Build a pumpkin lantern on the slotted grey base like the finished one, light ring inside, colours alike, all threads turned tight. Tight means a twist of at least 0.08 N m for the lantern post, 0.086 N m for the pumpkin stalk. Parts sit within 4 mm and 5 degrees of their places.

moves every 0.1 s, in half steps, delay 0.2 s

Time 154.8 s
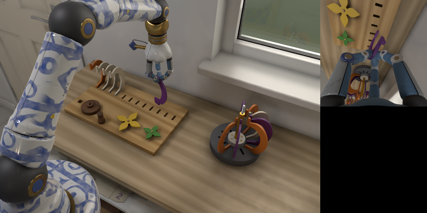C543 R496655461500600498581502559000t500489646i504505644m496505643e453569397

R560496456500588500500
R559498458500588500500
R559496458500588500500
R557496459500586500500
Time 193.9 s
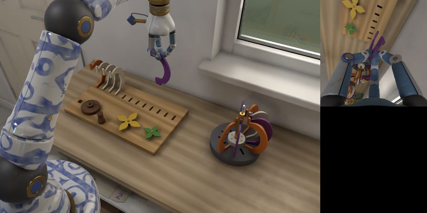C543 R496630461499600500567500574000t500489646i504505645m497505644e454565391

R555480459500592500500
R557498459501592502500
R557516459501592502500
R557530459499590502500
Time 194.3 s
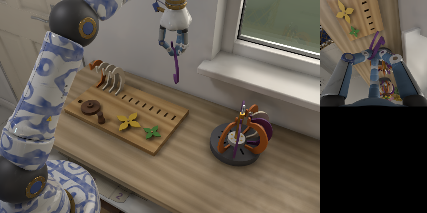C543 R510622452500600500600500508000t500489647i504505645m497505644e457565390

R556542457499592502500
R557552459501592502500
R557560459502592499500
R557562459502590499500
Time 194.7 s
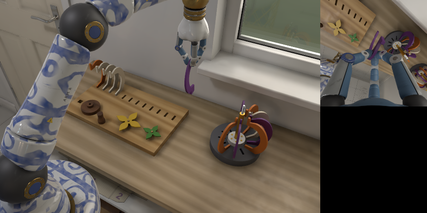C543 R521628443498600500584502446000t500489647i504505645m497505644e461568390

R557564459501590502500
R557564459502592501500
R552560462502586501500
R546554464502578501500
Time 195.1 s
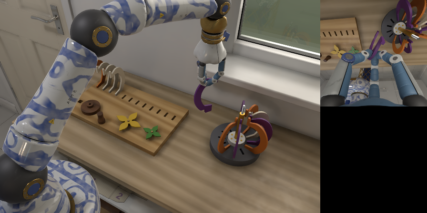C543 R533641435497600502532502405000t500489647i504505645m497505644e466572390

R533550472502556499500
R518546482502534499500
R504532491502516499500
R501514496499506498500
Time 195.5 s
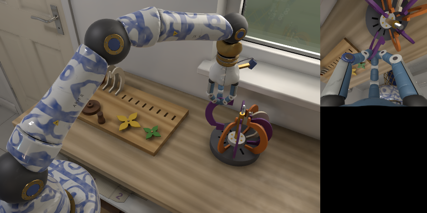C543 R543653427497600504479503402000t500489647i505505645m497505644e471577391

hold
hold
hold
hold
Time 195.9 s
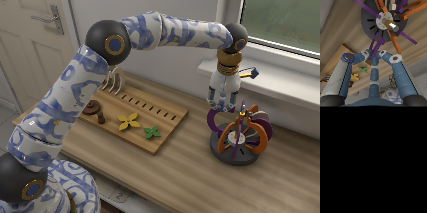C543 R543657426498600504471504404000t500489647i504505645m497505644e472577391

R502502499500502500500
R504504501500504500500
R506508500500504500500
R504508499500504500500
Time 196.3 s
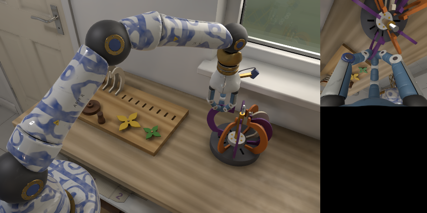C543 R544657426498600504471503404000t500489646i504505645m497505644e472577391

R504508499
R502508499500502500500
R500510500
R498510501
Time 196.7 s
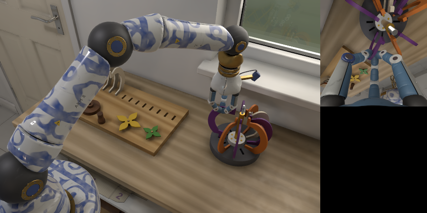C543 R545659426498600504469503405000t500489647i505505645m497505644e472579392

R498510501
R498510501
R498510499499500498500
R498510499
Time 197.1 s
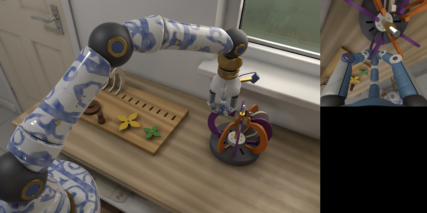C543 R544661426498600504468503405000t500489647i504505645m497505644e473579392

R496508501501500498500
R496508501501500498500
R498506499
hold
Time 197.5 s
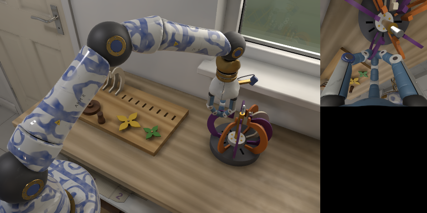C543 R544663426500600504468504405000t500489647i505505645m497505644e472579392

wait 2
Rt500520489i480486484m519486485
Rt500509495i490493493m509493494
Rt500500499i499500500m501500500
Rt500499500i501501500m499501500
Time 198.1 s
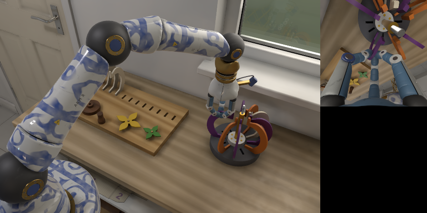C543 R544664426500600504468504405000t500489647i505505645m497505644e471579393

Rt500499500i501501500m499501500
Rt500499499i501501499m498501499
R500496500t500497499i502501499m497501499
R500488500t500491500i509504500m491503501
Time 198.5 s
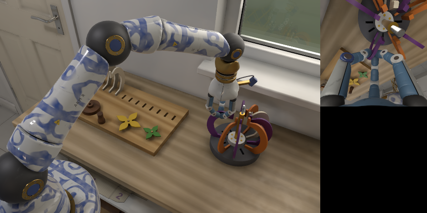C543 R544664426500600504468504405006t500486647i507507646m495507645e471578393

R500470500t500493500m490503501
R498458501500498500500t500496501i508503501m492502502
R490462507500486500500m495501501
R479474514498472501500t500501500i502500500
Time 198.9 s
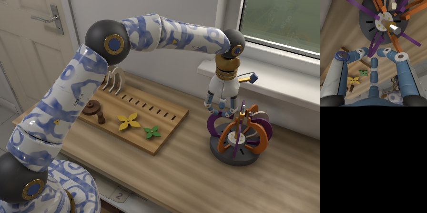C543 R544660426500600504468504405021t500479647i515510646m486509646e471578392

R465486525498454501500
R456494534500438500500
R445500541498424499500
R440500544498416499500
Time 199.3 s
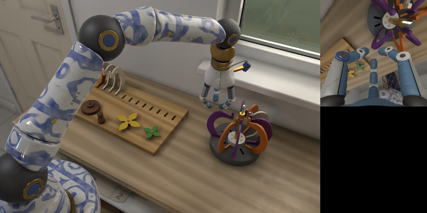C543 R538655430499600504493504400024t500479647i517510646m483510646e468575391

R436500546498412501500
R436500546498412501500
R436500546498412501500
R437500547498412501500
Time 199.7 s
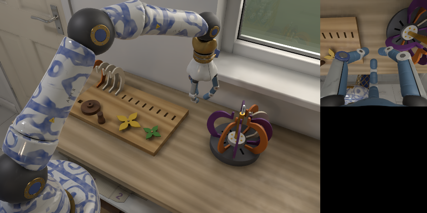C543 R526655439498600502551503414024t500480647i517510646m483510646e463571392

R438500545500412500500
R436500546500412500500
R435500548499412498500
R437500547499412498500
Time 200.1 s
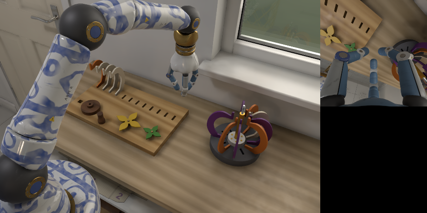C543 R513655448497600501592503461024t500480647i517510646m483510646e459569393

R438500545500412500500
R436500546500414500500
R436500546500412500500
R437500547499412498500
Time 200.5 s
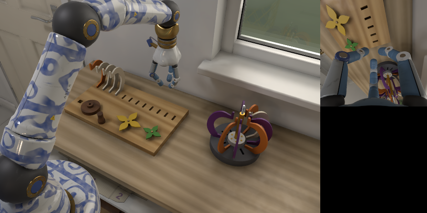C543 R501655457498600499599502516024t500480647i517510646m483510646e456568394

R436498546499412498500
R434500546500412500500
R436500546500412500500
R438500545500412500500
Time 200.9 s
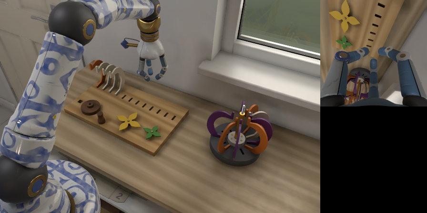C543 R486655467500600499564501577024t500480647i517510646m483510646e453569397

R436500546500412500500
R436500546500414500500
R436500546500414500500
R436500546500412500500
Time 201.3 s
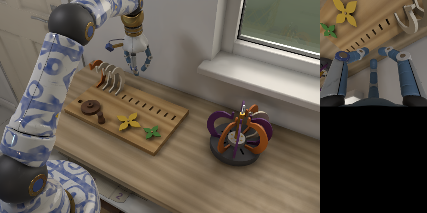C543 R473655477500600499506501600024t500480647i517510646m483510646e451572401

R436500546502410499500
R438500545502414499500
R445500539500424500500
R455502532500436500500
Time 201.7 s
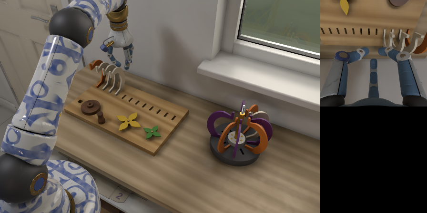C543 R459655486500600500445500584024t500480647i517510646m483510646e448577406

R469512522500456500500
R481520514500474500500
R492516507
hold
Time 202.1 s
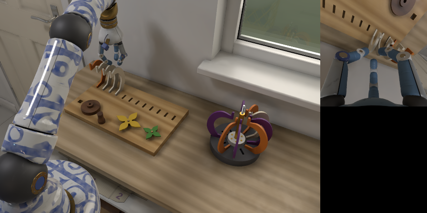C543 R451656491500600500418500557024t500480647i517510646m483510646e446583411

R501500498502500499500
hold
R500500500
R500502500t500503500i498499500m502499500
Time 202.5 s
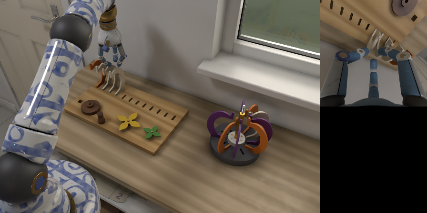C543 R450658492500600500415500553024t500480647i517510646m483510646e445584412

R502514499t500505500i496498500m504498500
R504526499t500505500
R504532499500498500500t500505500i496497500m504497500
R502528499t500505500i496497500m504497500
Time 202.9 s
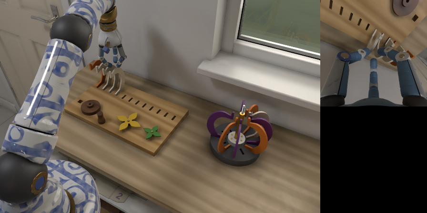C543 R450660492500600500415500553019t500483647i515509646m485509647e446584412

R502516499t500505500i496497500m504497500
R500506500t500501500i496497500m504498500
Rt500504497i495497497m505497497
R499498498t500513493i486492491m514491491
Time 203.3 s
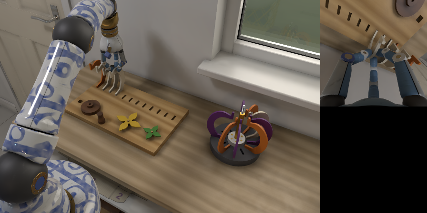C543 R451665492500600500415500552010t500487647i511507647m489507647e446585412

R499476498t500520488i479487484m521486484
R500454500t500521487i480486484m520485484
R500442500t500521487i482486485
R500448500i485487487m517487485
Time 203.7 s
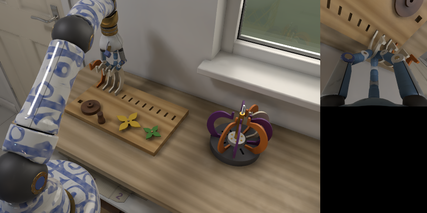C543 R451663492500600500415500552002t500489646i506506644m494506645e446585412

R500468500t500520488i484487486m518487484
hold
R500498500
hold
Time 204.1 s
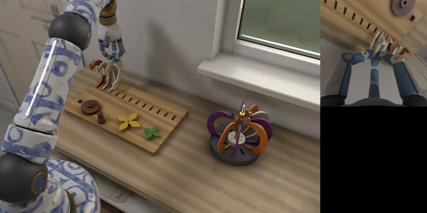C543 R451653492500600500415500552000t500489646i503506643m496505644e445583411

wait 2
B500496500
B500485500
B500471500
B500462500
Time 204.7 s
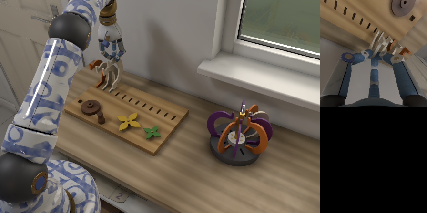C543 R451653492500600500415500552000t500489646i503506643m496505644e446583411

B500462500
B500472501
hold
hold
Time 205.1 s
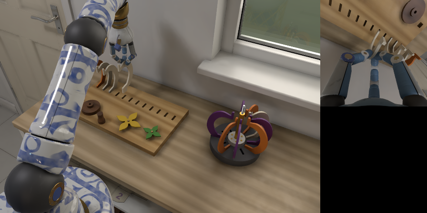C543 R463653485500600500415500552000t500489646i503506643m496505644e457583404

hold
hold
hold
hold
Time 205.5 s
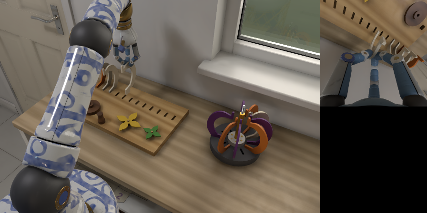C543 R465653484500600500414500552000t500489646i503506643m496505644e460583402

R501498498500502500500
R516492485500512500500
R535486469500522500500
R560476447500538500500
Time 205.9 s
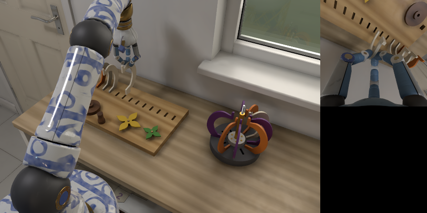C543 R465653483500600500415500552000t500489646i503506643m496505644e460582402

R578470432500550500500
R588464423498560501500
R592464422498560499500
R592464422498560499500
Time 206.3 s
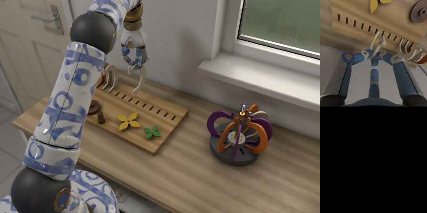C543 R474650476501600500427500568000t500489646i503506643m496505644e464573394

R593462417498562501500
R591462418498562501500
R591464420498562499500
R590464422498560499500
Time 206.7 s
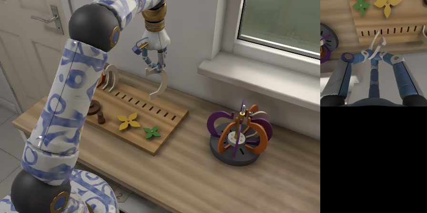C543 R495641458501600499468501595000t500489646i503506643m496505644e468565382

R591464420498560501500
R591464420498560501500
R591464420498560501500
R592464422498560501500
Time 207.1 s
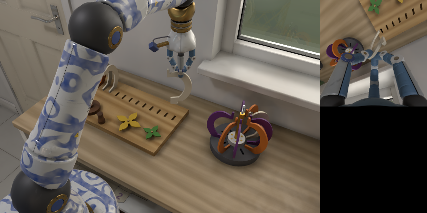C543 R512635443501600498506502600000t500489646i503506643m496505644e471561374

R591464420498562501500
R591464420498562501500
R589464420498560501500
R589464420498560501500
